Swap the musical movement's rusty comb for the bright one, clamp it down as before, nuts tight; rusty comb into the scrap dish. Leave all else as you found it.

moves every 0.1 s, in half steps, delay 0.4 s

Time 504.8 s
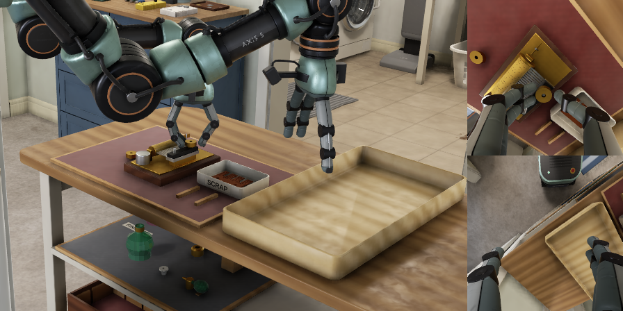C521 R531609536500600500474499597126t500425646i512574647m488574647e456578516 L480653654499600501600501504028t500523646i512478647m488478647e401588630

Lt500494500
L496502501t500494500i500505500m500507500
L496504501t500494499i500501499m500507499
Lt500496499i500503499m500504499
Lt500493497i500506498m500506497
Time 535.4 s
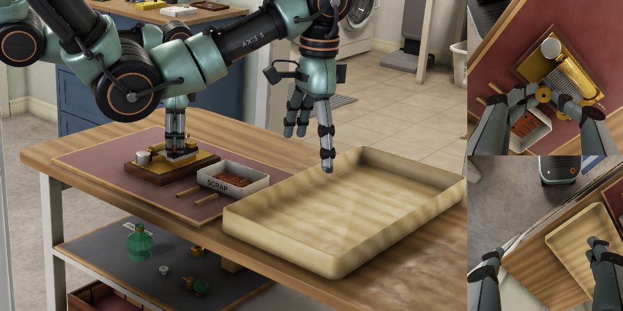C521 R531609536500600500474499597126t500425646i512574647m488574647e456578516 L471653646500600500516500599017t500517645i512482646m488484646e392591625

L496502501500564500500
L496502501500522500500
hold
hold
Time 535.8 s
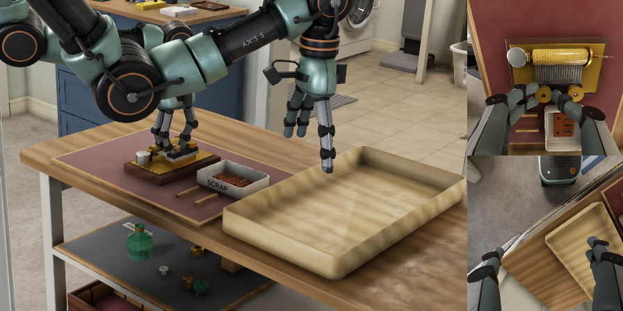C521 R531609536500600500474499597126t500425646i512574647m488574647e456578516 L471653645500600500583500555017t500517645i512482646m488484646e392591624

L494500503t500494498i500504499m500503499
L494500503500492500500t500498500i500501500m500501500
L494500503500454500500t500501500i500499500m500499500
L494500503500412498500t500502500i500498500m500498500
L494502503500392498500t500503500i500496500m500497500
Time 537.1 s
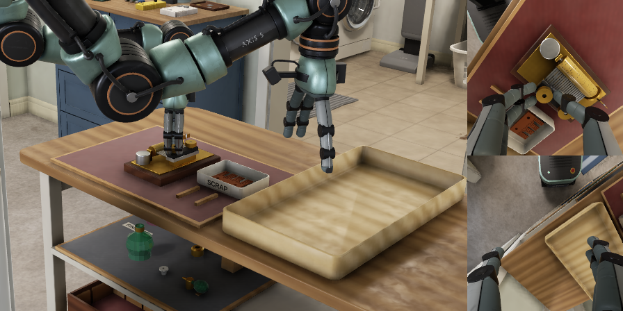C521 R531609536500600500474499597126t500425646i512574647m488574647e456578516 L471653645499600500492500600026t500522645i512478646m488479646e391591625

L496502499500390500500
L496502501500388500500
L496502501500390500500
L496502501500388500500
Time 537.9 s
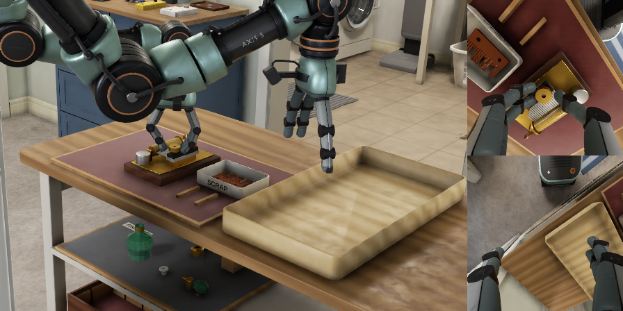C521 R531609536500600500474499597126t500425646i512574647m488574647e456578516 L470653645499600500404499471028t500523645i512478647m488478647e391591624

L498502502500390500500
L498502502500390500500
L498500502500388498500
L498500502500388498500
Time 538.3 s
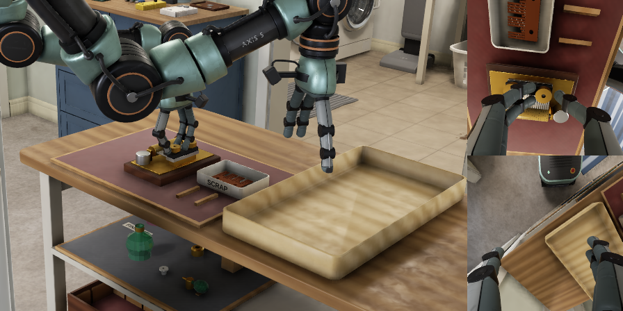C521 R531609536500600500474499597126t500425646i512574647m488574647e456578516 L471653644500600501457500410028t500523645i512478647m488478647e391591624

L497502505500388500500
L497502505500390500500
L497502505502388500500
L497502505502390500500
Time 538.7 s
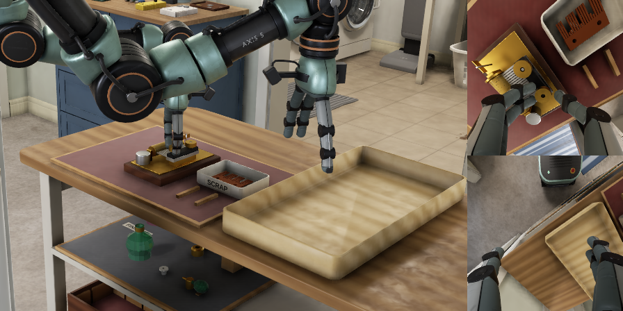C521 R531609536500600500474499597126t500425646i512574647m488574647e456578516 L471653644500600500527500404028t500523645i512478647m488478647e391591624

L496502503500398500500
L496502503500434498500
hold
L496502503500496500500
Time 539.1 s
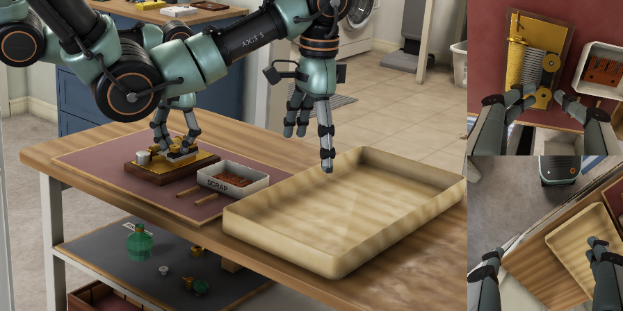C521 R531609536500600500474499597126t500425646i512574647m488574647e456578516 L471653645500600500590501456028t500523645i512478647m488478647e392591624

hold
Lt500497500i500504500m500504500
Lt500496500i500505500m500505500
hold
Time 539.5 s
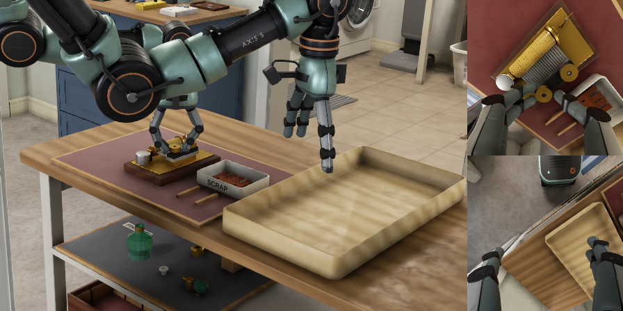C521 R531609536500600500474499597126t500425646i512574647m488574647e456578516 L471653645500600500600500504028t500523645i512478647m488478647e391591624

L496502503500502500500t500496500i500505500m500505500
Lt500496500i500500499m500505500
L496502503t500499500i500502500m500501500
L496504503500508500500t500496498i500505498m500504498
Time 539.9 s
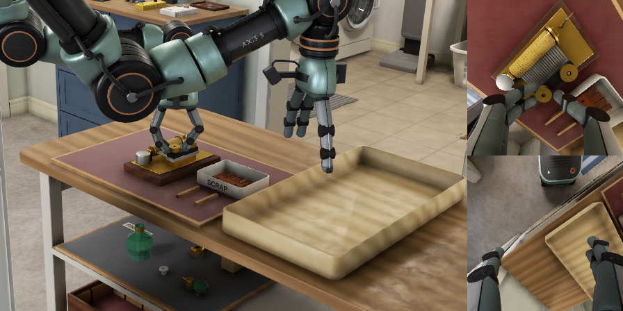C521 R531609536500600500474499597126t500425646i512574647m488574647e456578516 L471653645500600500600500504022t500520645i512480647m488481647e392591624

L496504503500546500500t500492497i500508498m500507497
L496502501500588500500t500494498i500506498m500506498
L496502501498606500500t500494498
L496502501498608500500
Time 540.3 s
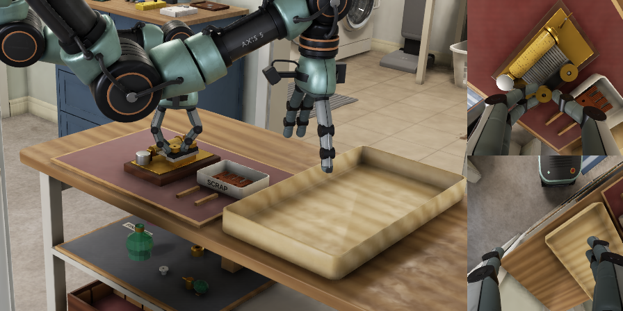C521 R531609536500600500474499597126t500425646i512574647m488574647e456578516 L471653645499600500600501503020t500519646i512481647m488483647e392591624

L496502501500612498500
L496502501500612498500
L494502501500612500500i500506498m500506498
L494502501500612500500t500493498
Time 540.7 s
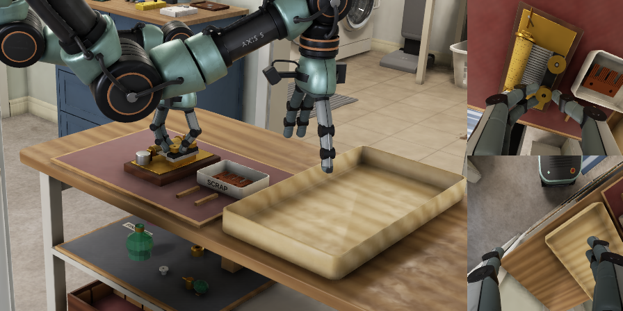C521 R531609536500600500474499597126t500425646i512574647m488574647e456578516 L471653645499600500587501451018t500518645i512482646m488483646e392591624

L496502501498610500500t500493497
L494502503498610500500m500507498
L494502503500610500500t500492497i500507498m500508497
L494502503500610500500
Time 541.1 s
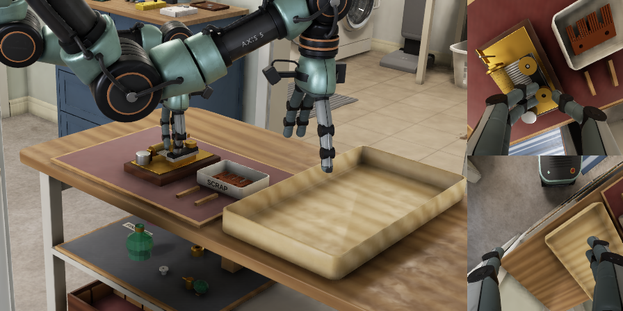C521 R531609536500600500474499597126t500425646i512574647m488574647e456578516 L471653645500600501521501402018t500518645i512482646m488483647e391591624

L496502503500610500500
L496502503498608500500
L496502503498610500500t500491497
L496502503500610500500
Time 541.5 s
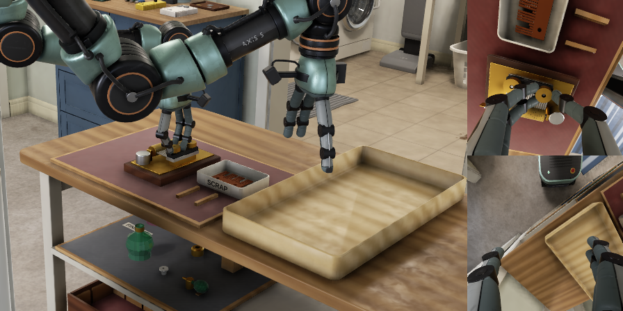C521 R531609536500600500474499597126t500425646i512574647m488574647e456578516 L470653645500600500442500418018t500518645i512483646m488483646e391591624

L496502503500608500500
L496502503500608500500
L496502503500608500500
L496502503500610500500
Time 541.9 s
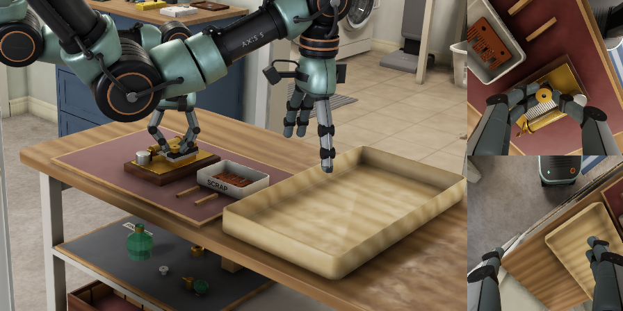C521 R531609536500600500474500597126t500425646i512574647m488574647e456578516 L470653645500600500400500499017t500518645i512483646m488484646e391591624

L496502503500610500500
L496502503500610500500
L496502503500610500500
L498502502500610502500
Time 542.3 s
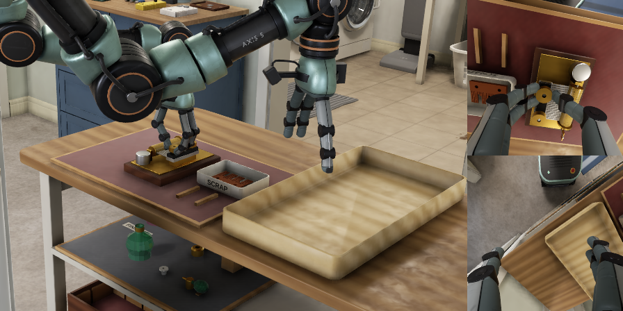C521 R531609536500600500474499597126t500425646i512574647m488574647e456578516 L471653645500600501431500572017t500518645i512483646m488484646e391591624

L498502502500608502500
L496502503500610500500
L496502501498612500500
L498502500500602500500
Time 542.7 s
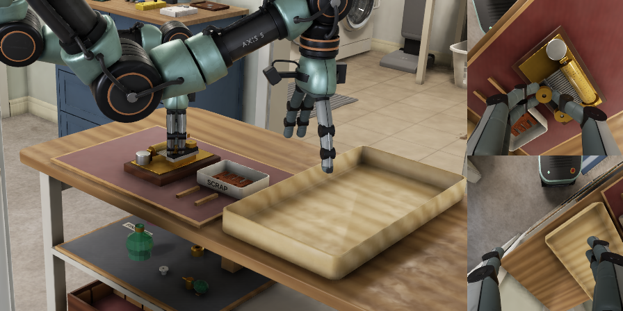C521 R531609536500600500474499597126t500425646i512574647m488574647e456578516 L471653646500600500497500600017t500518645i512483646m488484646e391591625

L496502503500564500500
hold
L496502503500504500500
hold
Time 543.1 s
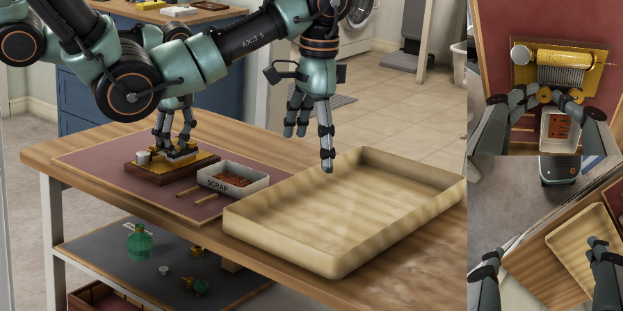C521 R531609536500600500474499597126t500425646i512574647m488574647e456578516 L471653645499600500572500570017t500518645i512483646m488484646e392591624

hold
L496500503500498498500t500493497i500505498m500505498
L496498503500490498500t500498499i500502499m500502499
L496498503500452500500t500501500i500499500m500499500
